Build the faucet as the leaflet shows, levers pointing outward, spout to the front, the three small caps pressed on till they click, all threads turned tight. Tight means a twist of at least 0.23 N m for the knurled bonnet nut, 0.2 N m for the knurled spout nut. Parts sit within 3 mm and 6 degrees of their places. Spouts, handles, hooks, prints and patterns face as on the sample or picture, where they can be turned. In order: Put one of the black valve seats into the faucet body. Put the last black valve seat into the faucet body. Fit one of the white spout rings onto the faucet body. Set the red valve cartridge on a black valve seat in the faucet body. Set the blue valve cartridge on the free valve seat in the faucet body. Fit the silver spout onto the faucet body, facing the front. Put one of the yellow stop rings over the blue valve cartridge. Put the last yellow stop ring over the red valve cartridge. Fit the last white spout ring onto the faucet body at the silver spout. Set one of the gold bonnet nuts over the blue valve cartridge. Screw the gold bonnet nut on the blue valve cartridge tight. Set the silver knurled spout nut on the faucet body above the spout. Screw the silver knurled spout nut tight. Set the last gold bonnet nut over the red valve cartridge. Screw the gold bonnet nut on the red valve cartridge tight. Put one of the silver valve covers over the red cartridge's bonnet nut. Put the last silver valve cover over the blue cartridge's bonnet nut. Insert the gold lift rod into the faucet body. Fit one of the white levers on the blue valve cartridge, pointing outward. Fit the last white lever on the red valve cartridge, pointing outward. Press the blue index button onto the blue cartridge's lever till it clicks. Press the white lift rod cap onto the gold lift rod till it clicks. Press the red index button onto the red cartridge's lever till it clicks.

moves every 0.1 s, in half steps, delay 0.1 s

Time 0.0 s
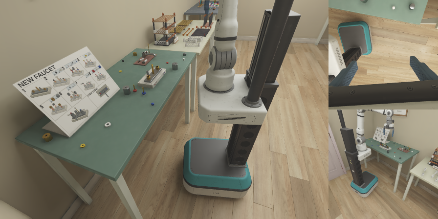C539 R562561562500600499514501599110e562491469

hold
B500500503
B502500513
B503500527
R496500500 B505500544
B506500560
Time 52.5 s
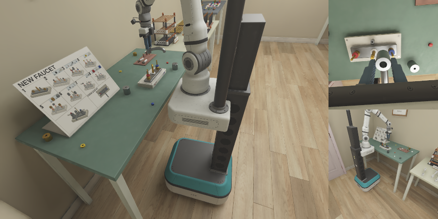C539 R465600526500600501539499592031e517491465

R509558463
R504544485
R501522497
hold
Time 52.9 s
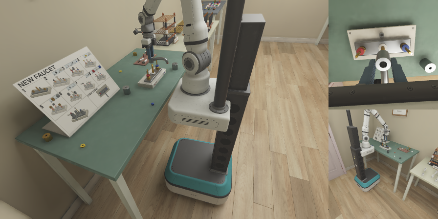C539 R467612517500600501539499592031e516491465

R500498500
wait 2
R503502501
R503506501
R502514499
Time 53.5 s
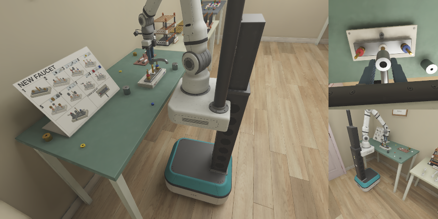C539 R467613517500600501539499592031e515492465

R502522499
R502542499
R502564499
R502588499
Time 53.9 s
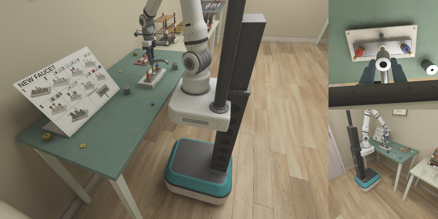C539 R468614517499600501539499592032e514492467

R493492508500500500500
hold
hold
hold
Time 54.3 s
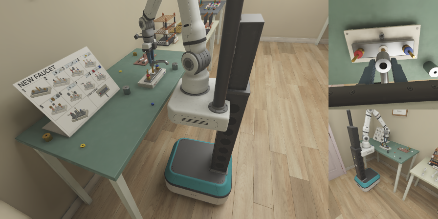C539 R467616517500600500538501592032e514492468

hold
R506498495
R509498491
hold
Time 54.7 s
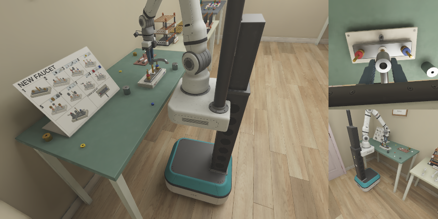C539 R467615517498600501538500592031e514492467

R501500497
hold
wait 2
R502500499
R500502500
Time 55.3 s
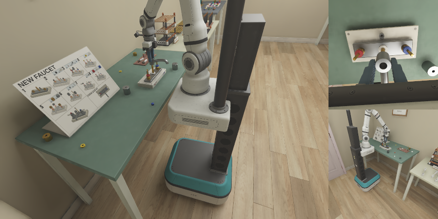C539 R467615517498600501538500592031e515492466

R500504500
R500506500
R502506499
R500506500
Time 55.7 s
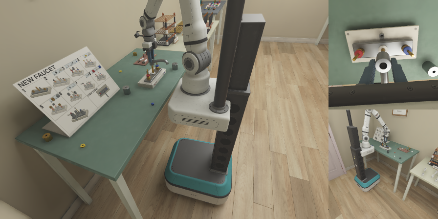C539 R467616517498600501538500592031e514492467

R500504500
R500504500
R500504500
R500504500
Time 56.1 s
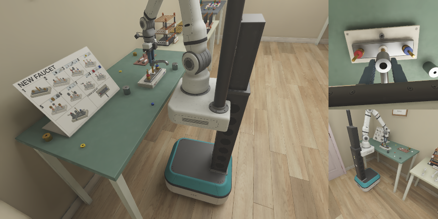C539 R468617516498600501538500592031e514492467

R500504500
R500504500
R500506500
hold
R500504500
hold
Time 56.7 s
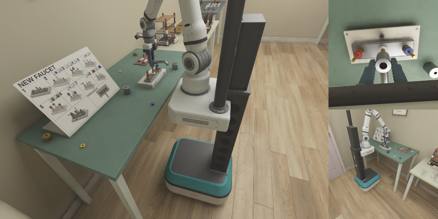C539 R468618516498600501538500592031e513492468

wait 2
R499504498
R498504501
R497504503
R499504503
hold
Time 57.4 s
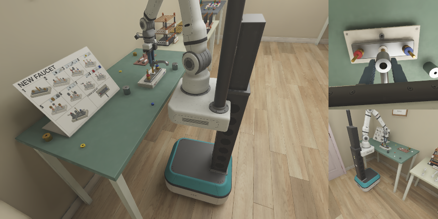C539 R468618516499600501538500592031e513492468

R502504504
hold
R503504501
hold
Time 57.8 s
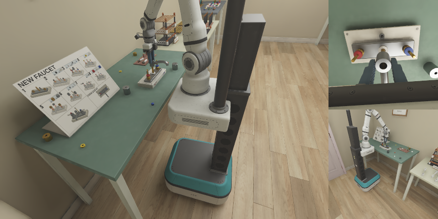C539 R468618516498600500538501592031e513492468

hold
R504502498
R501504497
hold
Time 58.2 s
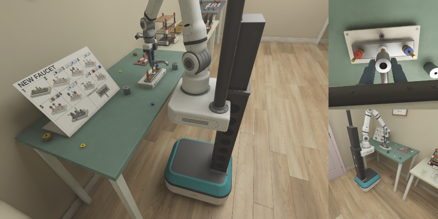C539 R468618516498600501538500592031e513492468

R500504496
R498504496
R497504497
R495504498
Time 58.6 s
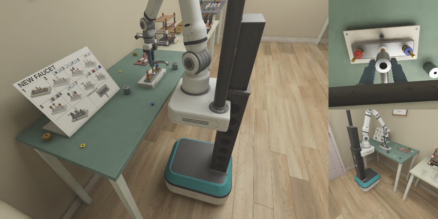C539 R468618516499600502538499592031e513492468

hold
R493506499
R492504501
R495504502
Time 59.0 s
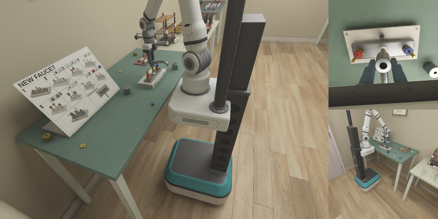C539 R467618516499600501538499592031e513492468

R498504501
hold
hold
R498502501
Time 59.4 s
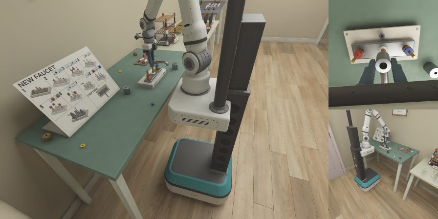C539 R467618516499600501538500592031e513492468

R500504500
R500504500500500500500
R500504500499500498500
R503506501
R507504501
hold
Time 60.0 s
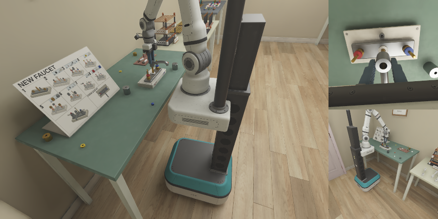C539 R467618516499600501538500592031e513492468

R501504502
R500504500
hold
R500506500
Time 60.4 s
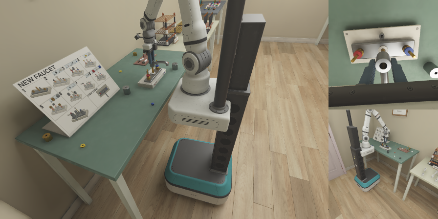C539 R468619516499600500538500592031e513492468

R500504500
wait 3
R502506499
R504504500
R505504498
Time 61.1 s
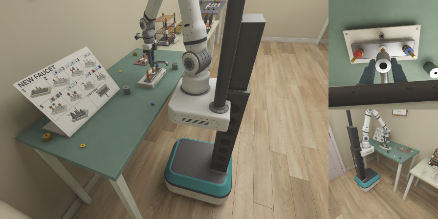C539 R468619516499600501538500592031e513492468

hold
R505504496
R506504495498500496500
R506504493
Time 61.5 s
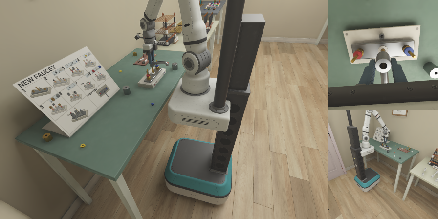C539 R468619516498600501538500592031e513492468

R505504491
R503506492
R502506490
R502504495
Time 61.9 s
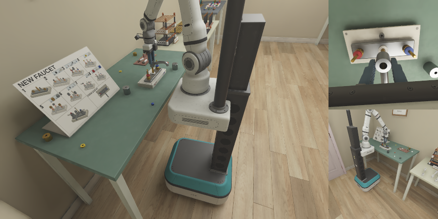C539 R468619516499600502538499592031e513492468

R503506497
hold
hold
R504504498
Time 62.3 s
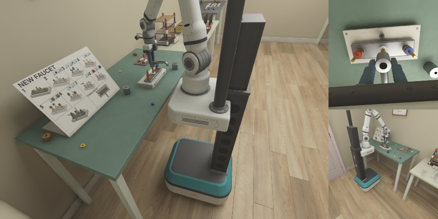C539 R468619516499600501538499592031e513492468

R501504497
R498504496
R496506495
R497506497
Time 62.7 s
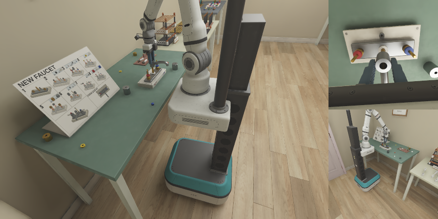C539 R468619516500600501538499592031e513492468

R495504498
hold
R499504498498502501500
hold
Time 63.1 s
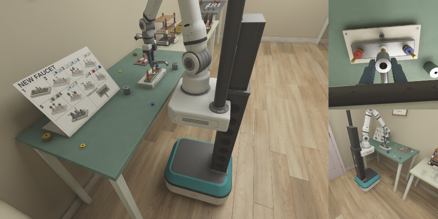C539 R467619516500600501538499592031e512493469

R500504500
hold
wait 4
R497504499
R496504502
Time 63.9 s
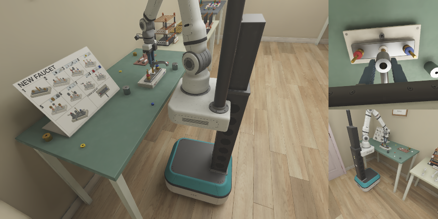C539 R467619516500600500539500592031e512493469

R495504502
R494504505
R494504505
R494504507
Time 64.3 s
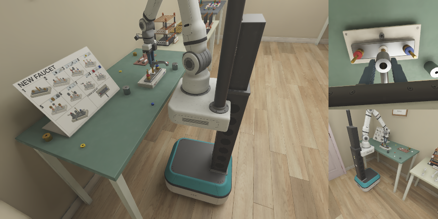C539 R467619516501600500539500592031e512493469

R495504509
hold
R496504511
R498504510
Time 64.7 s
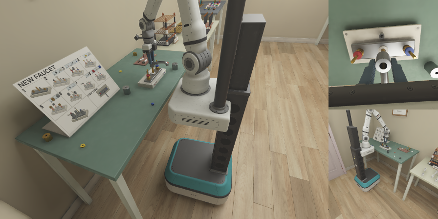C539 R467619517501600499539501592031e511493470

R500504509
R500502504
R501504502
R502504499
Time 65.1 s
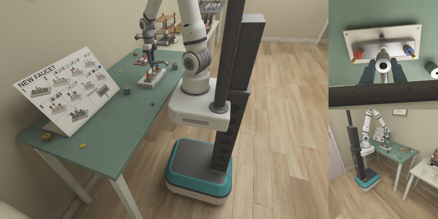C539 R467619517500600499539501592031e512493470

R501504497
R502504495
hold
hold
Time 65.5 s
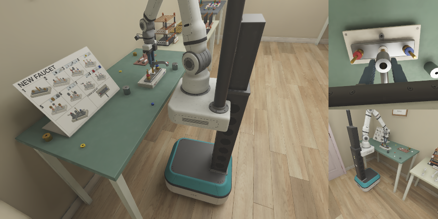C539 R468619516499600500539500592031e512493469

hold
R503504497
R505504498
R505504496
R506504495
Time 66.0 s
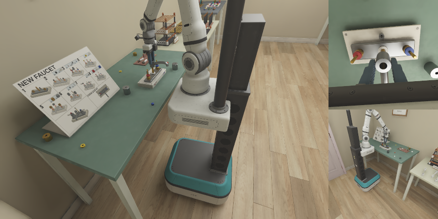C539 R468619516499600501539500592031e513493469

R508504494
R510504493
hold
R511504491
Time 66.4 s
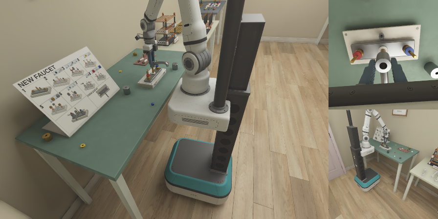C539 R468619516498600501539499592031e513492468

R511506491
R512506488
R502498499500500500500
hold
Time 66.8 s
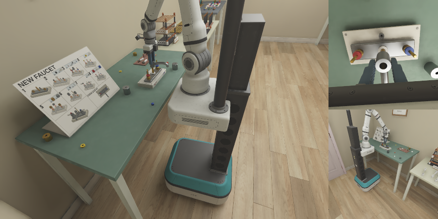C539 R468619516497600502539499592032e514492468

hold
hold
hold
R500504500499500498500
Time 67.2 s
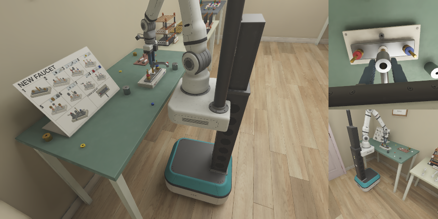C539 R468619516497600502539499592031e513492468

R500514500497500499500
R500522500
R502528499498500496500
R501528497
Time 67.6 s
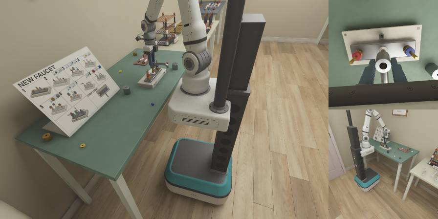C539 R468621516497600501539500592031e512493469

R501528497498498496500
R502528499
R502528499
R502528499
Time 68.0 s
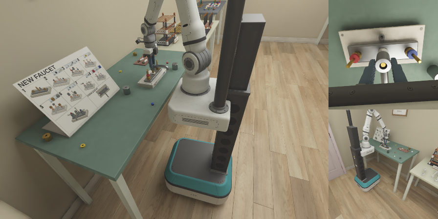C539 R468626516499600501539500592031e509494472

R502528499498500496500
R504526498
R504524498
R504518498499500498500
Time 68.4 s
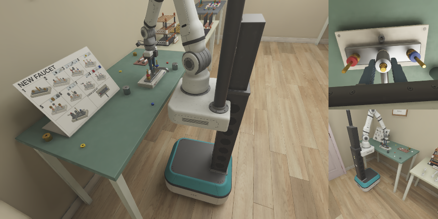C539 R468629516500600500538500592031e506495475

hold
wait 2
R504502498
R504498498499500498512
hold
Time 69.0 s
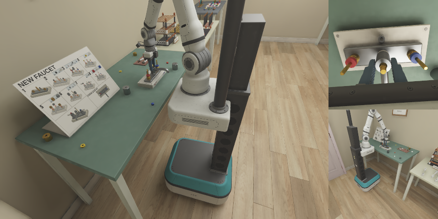C539 R468631516500600500538500592031e505496476

hold
hold
hold
hold
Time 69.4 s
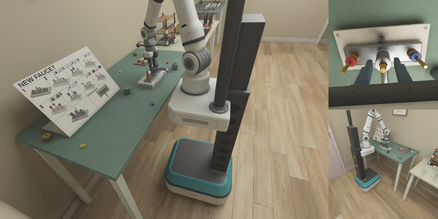C539 R468631516501600500538500592043e506496476

R500482500
R498462501
R489446505
R475446513
